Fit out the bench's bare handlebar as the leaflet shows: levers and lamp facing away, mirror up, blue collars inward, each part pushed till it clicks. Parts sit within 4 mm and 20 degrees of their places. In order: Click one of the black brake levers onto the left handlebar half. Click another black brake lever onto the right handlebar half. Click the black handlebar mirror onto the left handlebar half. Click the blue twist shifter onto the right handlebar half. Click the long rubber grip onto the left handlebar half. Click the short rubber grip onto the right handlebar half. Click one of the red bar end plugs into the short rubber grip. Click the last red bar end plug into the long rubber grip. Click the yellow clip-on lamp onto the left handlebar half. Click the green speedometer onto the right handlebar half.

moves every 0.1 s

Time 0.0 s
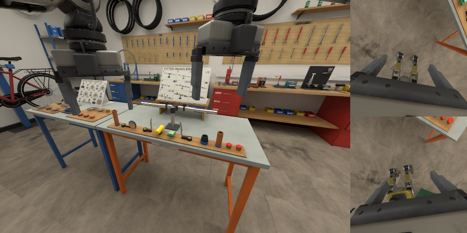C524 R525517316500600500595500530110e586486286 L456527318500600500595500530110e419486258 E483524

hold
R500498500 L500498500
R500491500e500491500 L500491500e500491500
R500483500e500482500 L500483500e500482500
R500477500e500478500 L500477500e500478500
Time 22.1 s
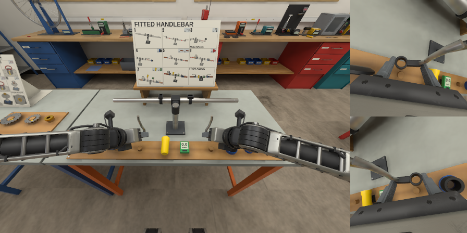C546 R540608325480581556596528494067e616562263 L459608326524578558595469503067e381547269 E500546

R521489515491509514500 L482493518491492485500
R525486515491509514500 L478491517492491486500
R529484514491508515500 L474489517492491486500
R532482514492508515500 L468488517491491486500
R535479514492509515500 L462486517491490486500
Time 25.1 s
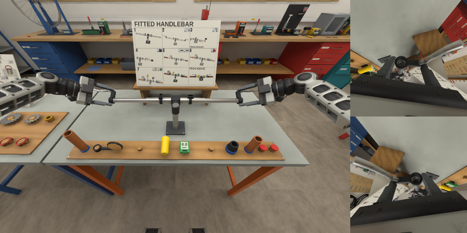C546 R577587367428558538500555417067e613554274 L423587367572558539500444583067e384542275 E500546

R491500500 L509499500
R493500500500500501500 L507500500
R498500500
hold
hold
R489501500495500500500 L511501500495500500500
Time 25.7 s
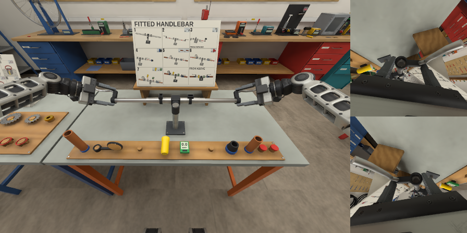C546 R575587367428558538500555417067e613555274 L425587367572557539500444583067e384542275 E500546

R476501501490500500500 L524501500490500500500
R467502501488500500500 L533502501488500500500
R465502500489500500500 L535502500488500500500
R464502500489500500500 L536502500489500500500e514494517
R463502501489500500500 L537502500489500500500e516493518
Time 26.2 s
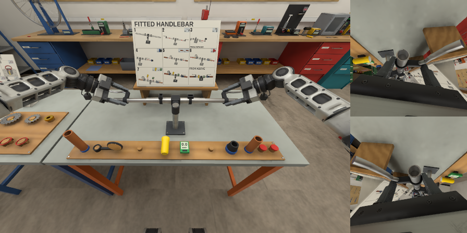C546 R558588367428564526500537407067e607554282 L441588368572564526500462593067e390540283 E500546

R463502500489500500500 L537502500489500500500
R464502500489500500500 L536502500489500500500
R468502500489500500500 L533502500489500500500
R472502500489500500500 L528501499489500500500
R480501500 L519501500
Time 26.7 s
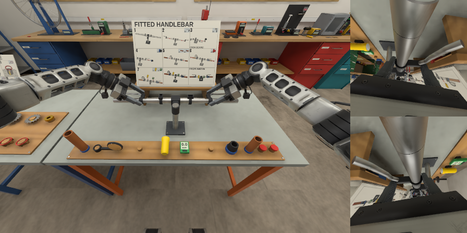C546 R540589368428568511500516401067e596553291 L460589368572568512500483599067e401539293 E500546

R488500500498500500500 L512500500498500500500
R492500500e499497502 L509500499
R490500500 L510500500
R487500500 L513500500
R483500500 L516500500
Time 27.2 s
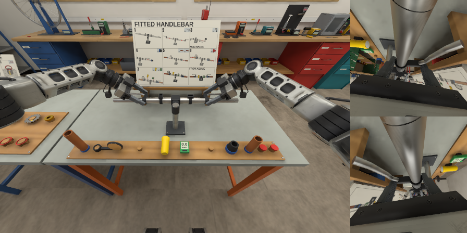C546 R537589368429570510500514401067e595552293 L462589368571570510500485599067e403539294 E500546

L517500500
L515500499
R489500500 L511500499
R494500499 L505500499
R499500499 L501500500e500500500
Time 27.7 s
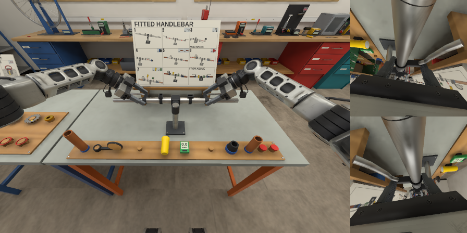C546 R537589368429570510500514401067e595552292 L463589368571570511500485599067e403539294 E500546

R502500500 L497500500e499500499
R503500500 Le499499499
L496500500
hold
hold
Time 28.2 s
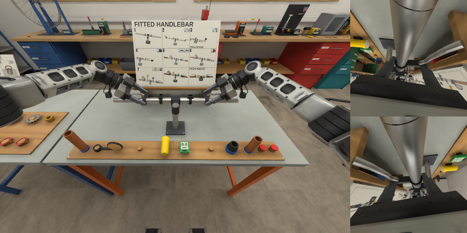C546 R537589368428569510500515401067e595552292 L463589368572569511500485599067e403538294 E500546

R503500499500500500517 L496500500500500500517
hold
R501500500
hold
R505495499 L498498499
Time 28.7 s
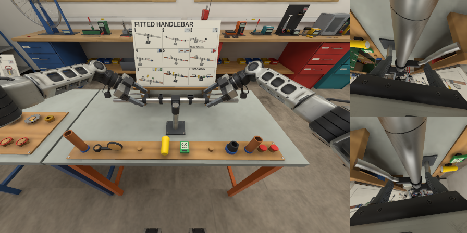C546 R538589367428569510500515401084e595552292 L462589368572569511500485599084e402538293 E500546

R514486498 L493493498
R522480496501499499500 L487487498
R525479493502498496500 L483484498
R522484490504496492500 L480483495499500502500
R516493487506494488500 L476483491498500505500
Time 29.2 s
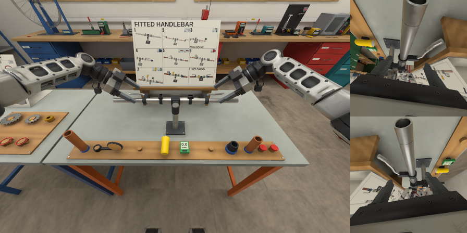C546 R549580364434574511505519402084e602548289 L453581366570570510500485599084e398535291 E500546

R512501486507493485500 L475487486497500508500
R510504486508492484500 L476493481497500511500
R509504486508492484500 L478498479496500514500
R508503486508492484500 L479500478495500515500
R508503486507492484500 L480501478496500515500e490483488
